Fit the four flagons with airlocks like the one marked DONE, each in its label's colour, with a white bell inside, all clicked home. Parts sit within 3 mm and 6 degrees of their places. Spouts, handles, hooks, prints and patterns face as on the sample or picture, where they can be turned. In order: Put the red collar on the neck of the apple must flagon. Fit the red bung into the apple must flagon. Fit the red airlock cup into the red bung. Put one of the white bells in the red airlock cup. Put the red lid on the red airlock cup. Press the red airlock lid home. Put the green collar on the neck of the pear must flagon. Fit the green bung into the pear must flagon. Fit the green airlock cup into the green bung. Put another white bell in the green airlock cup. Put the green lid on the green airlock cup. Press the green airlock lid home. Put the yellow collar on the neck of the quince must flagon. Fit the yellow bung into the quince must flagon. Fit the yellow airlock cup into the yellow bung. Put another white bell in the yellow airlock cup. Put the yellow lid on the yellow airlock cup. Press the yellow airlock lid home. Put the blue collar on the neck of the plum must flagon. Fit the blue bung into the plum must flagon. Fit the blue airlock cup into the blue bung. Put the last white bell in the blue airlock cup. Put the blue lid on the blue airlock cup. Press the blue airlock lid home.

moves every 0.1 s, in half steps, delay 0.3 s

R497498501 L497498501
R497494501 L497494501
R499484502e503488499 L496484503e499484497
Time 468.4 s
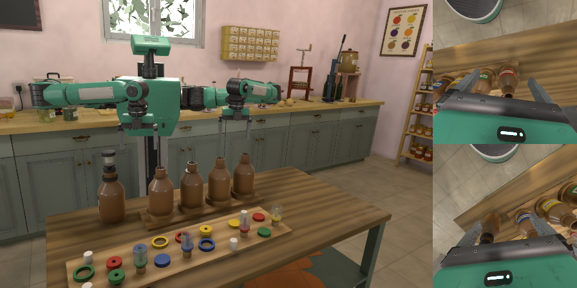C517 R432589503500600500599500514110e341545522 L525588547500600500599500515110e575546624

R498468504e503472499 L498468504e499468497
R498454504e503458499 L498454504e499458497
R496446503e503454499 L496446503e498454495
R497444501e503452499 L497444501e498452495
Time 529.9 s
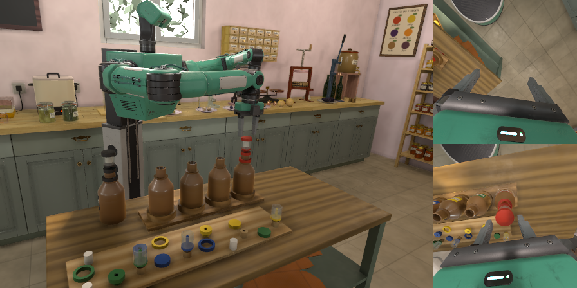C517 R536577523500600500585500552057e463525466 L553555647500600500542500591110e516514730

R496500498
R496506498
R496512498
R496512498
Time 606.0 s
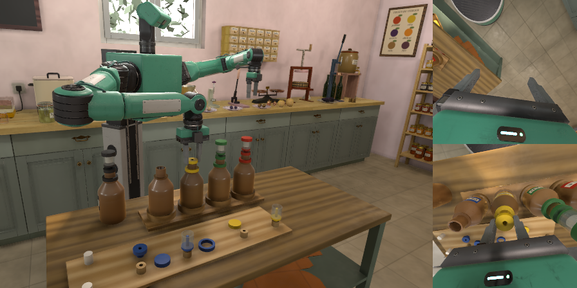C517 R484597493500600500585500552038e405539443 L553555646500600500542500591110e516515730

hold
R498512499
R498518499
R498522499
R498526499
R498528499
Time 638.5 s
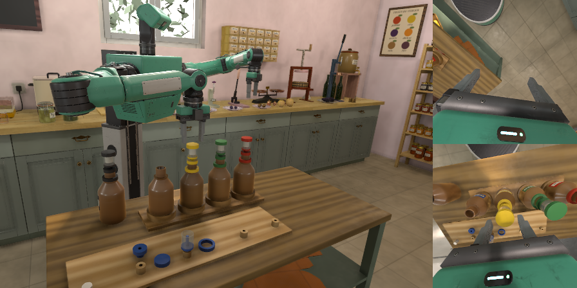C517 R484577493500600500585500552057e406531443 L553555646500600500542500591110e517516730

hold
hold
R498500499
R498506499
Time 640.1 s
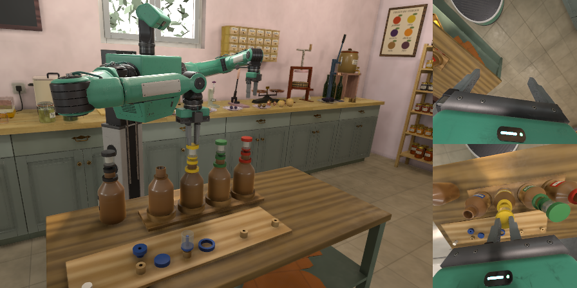C517 R484580493501600499586500552018e406532443 L553555647500600500542500591110e517515730

R496530500502500501500
R496518500500500500500
R497508501
R497500501
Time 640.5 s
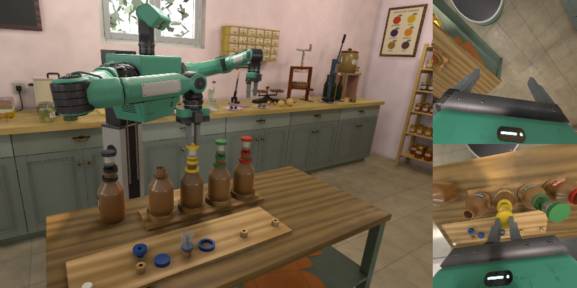C517 R484580493501600499586500552018e406532443 L553555647500600500542500591110e517516730

R496486500
R497474496
R502472483499502497500
R508484464501504498540
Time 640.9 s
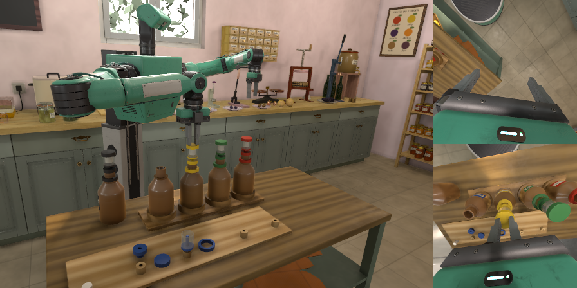C517 R484579493500600499585500552018e406532443 L553555646500600500542500591110e517516730

R515514441500510500540
R520544425500514500540e487506500
R521564419500518500532
R521570419500522500500
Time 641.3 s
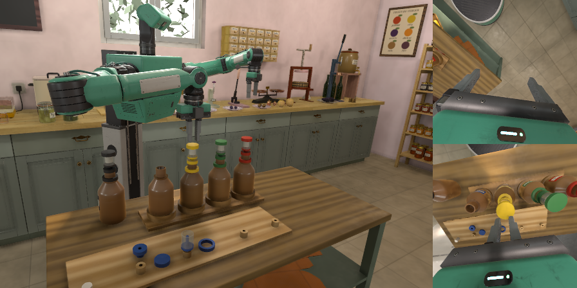C517 R486576486501600499587500549039e404532443 L553555647500600500542500591110e517516730

R519574423500524500500
R520574425500526500500
R520578425498526499500
R521580428498526499500
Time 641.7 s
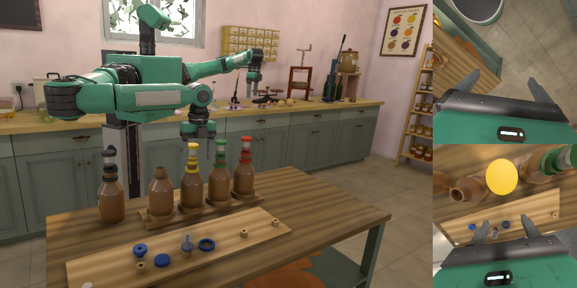C517 R490591469500600500594500535071e401535443 L553555646500600500542500591110e517516730

R520580430500526500500
R520582432501524498500
R519584434499520497500
R517584437498518499500e532528507
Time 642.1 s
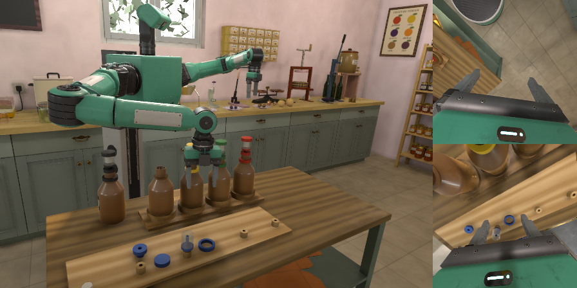C517 R495608453499600500599501516071e403540443 L553555646500600500542500591110e517516730

R515580445500512500500e539526507
R514572458500508500500
R509558473
R504540487
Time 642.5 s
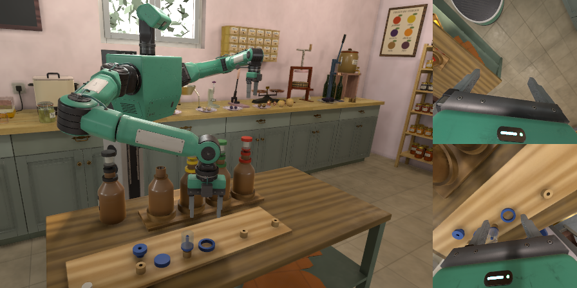C517 R498626439499600500600501504071e409546444 L553555646500600500542500591110e516515730

R502524496
R500512500499500497500
R499504502
hold
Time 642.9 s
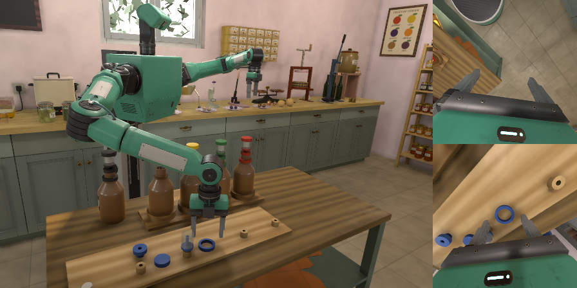C517 R500636435499600500600501502071e412550445 L553555646500600500542500591110e516516730

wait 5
R499496502
hold
hold
hold
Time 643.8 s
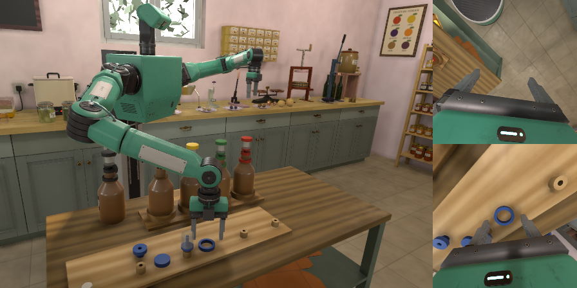C517 R500636435500600499600500502071e412550445 L553555646500600500542500591110e516516730

R497514501
R497526501
R497530501
R497524501
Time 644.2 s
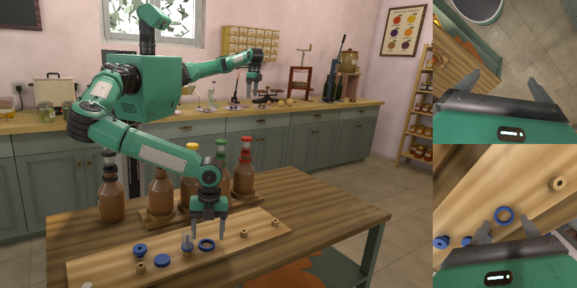C517 R500637435500600499600500502071e412550446 L553555646500600500542500591110e516516730

R499516502
R499510502
hold
hold
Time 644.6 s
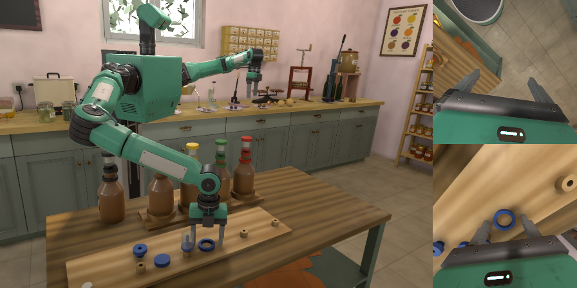C517 R500643435500600499600500502071e414553446 L553555646500600500542500591110e516516730

R497498501500500500460
R497498501500500500460
R497498501500500500460
R498498499500500500490
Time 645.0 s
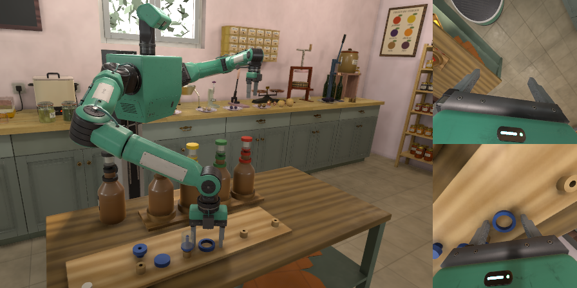C517 R500643435500600499600500502063e414553446 L553555646500600500542500591110e516516730

R500498500500500500490
R499496502500500500490
R499492502
R497480501
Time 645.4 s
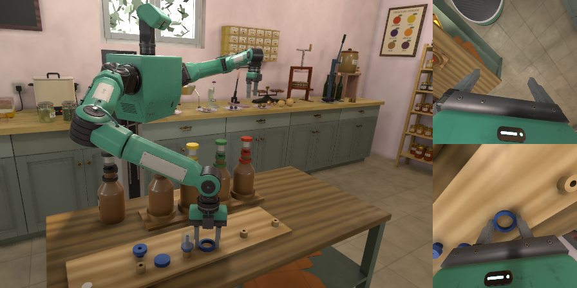C517 R500643435500600499600500502050e414553446 L553555646500600500542500591110e516516730

R497464501
R489438508500496500500
R482416518500490500500
R467406531500484500500
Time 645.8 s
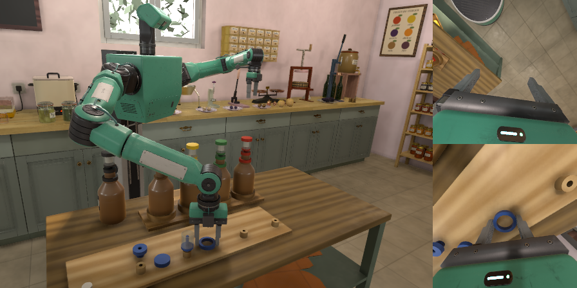C517 R499640435500600499600500502050e413552446 L553555646500600500542500591110e516516730

R455406543500480500500
R446412552500476500500
R444418557502474501500
R440422560502472501500
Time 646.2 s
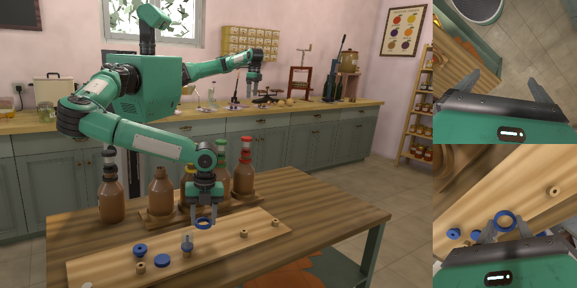C517 R494621441500600499599500513050e403544443 L553555646500600500542500591110e516516730

R437426563502470501500
R433430565502470501500
R431436569501472503500
R431440569501476503500
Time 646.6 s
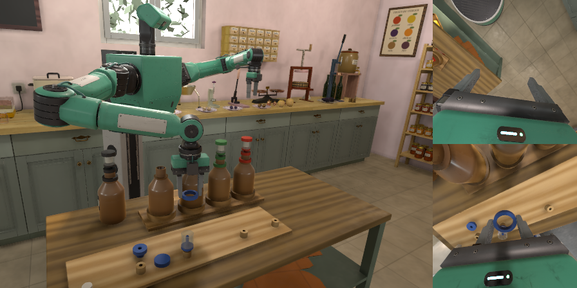C517 R482605453501600499595500532050e389538443 L553555646500600500542500591110e517516730

R430444571502480501500
R432456567502486501500
R437470561502490501500
R456492545
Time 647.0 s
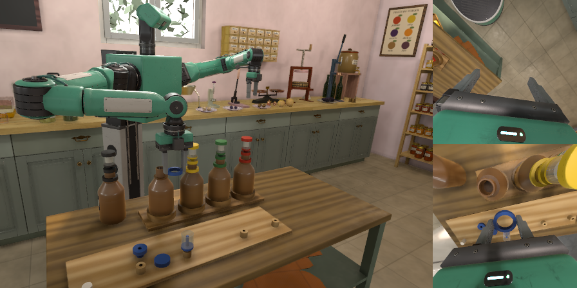C517 R468592468500600499587500549050e377534445 L553555646500600500542500591110e517516730

R474510527
R487516514
R496512505
hold
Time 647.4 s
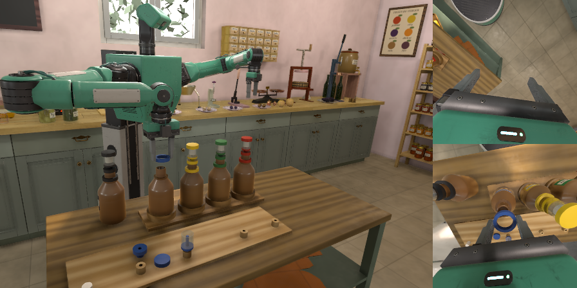C517 R458589478500600500585500552050e370532446 L553555646500600500542500591110e517515730

hold
R497500501
hold
hold
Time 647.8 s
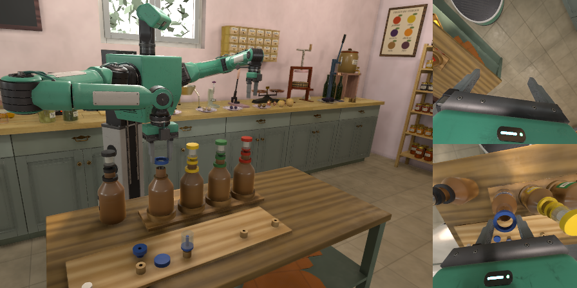C517 R458591478500600500585500552050e370532446 L553555646500600500542500591110e517515730

hold
R497508501
R496520503
R496522503
R499520502
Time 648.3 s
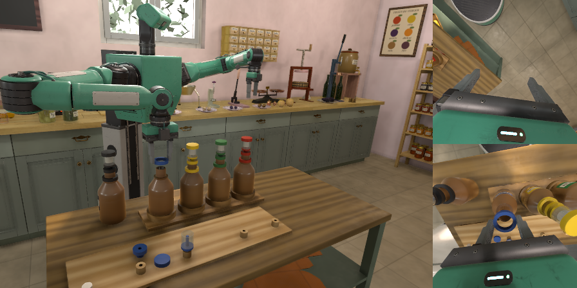C517 R457592478500600500585500552050e370532447 L553555646500600500542500591110e517515730

R499518502
R497514501
R498508499
hold
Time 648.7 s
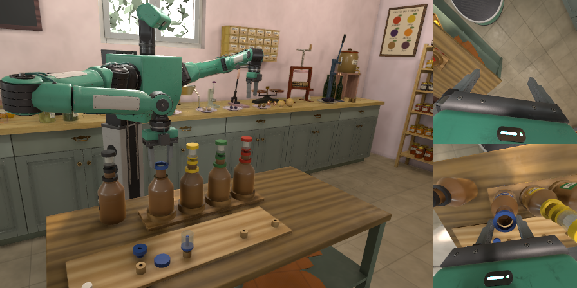C517 R457597478500600500585500552050e370533446 L553555646500600500542500591110e517515730

hold
hold
R497508501
R497518501
R497522501
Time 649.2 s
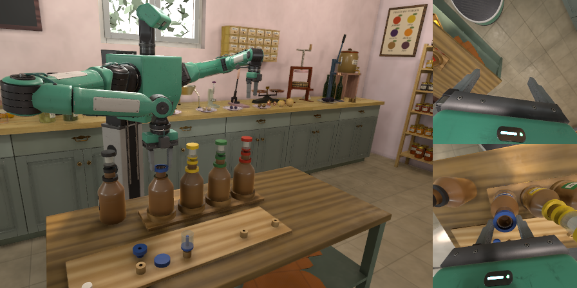C517 R457598478500600500585500552050e370533446 L553555646500600500542500591110e517515730

R497520501
R497516501
R499512502498500499518
hold
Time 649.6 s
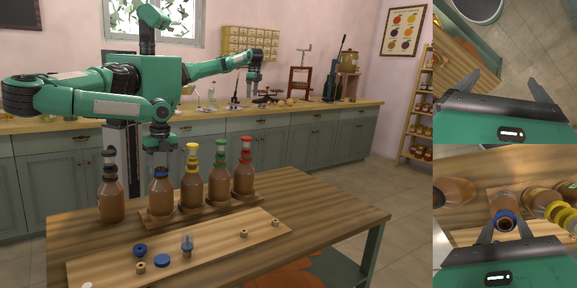C517 R457603478500600500585500552050e371534446 L553555646500600500542500591110e517515730

hold
R497498501
R497496501
R497484501
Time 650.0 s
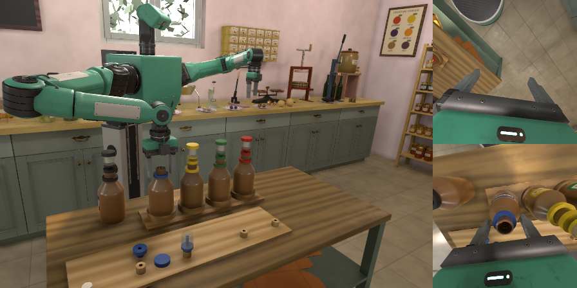C517 R457604478500600499585500552068e371535446 L553555646500600500542500591110e517515730

R498466499
R497442496
R496432489500500500492
R495450460
R492482429
